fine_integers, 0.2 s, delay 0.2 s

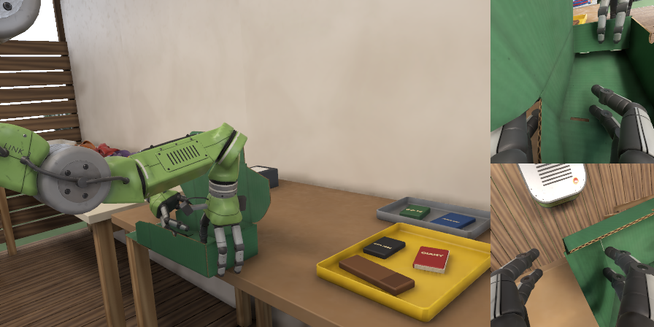R 454 -129 45, 0 19 -98, 31 93 18, 100, tips 18 -58 146, 18 58 147, -18 58 146, -18 -58 147. L 533 98 37, 27 -83 -49, -96 -19 -20, 56, tips 18 36 147, 18 -36 147, -18 -36 147, -18 36 147. Base. Camera -13 -784 406, 64 75 -20, 75 -66 -7
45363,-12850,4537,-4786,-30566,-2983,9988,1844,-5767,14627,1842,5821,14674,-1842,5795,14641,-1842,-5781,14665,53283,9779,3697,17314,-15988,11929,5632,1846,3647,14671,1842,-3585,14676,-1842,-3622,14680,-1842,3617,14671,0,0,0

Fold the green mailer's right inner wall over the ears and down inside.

45728,-13074,4380,-4315,-30660,-2817,9540,1844,-5415,14627,1842,5521,14674,-1842,5460,14692,-1842,-5431,14665,53008,9715,2466,17326,-16293,11991,4151,1838,3666,14683,1842,-3169,14638,-1842,-3637,14671,-1842,3616,14782,12,-4,0
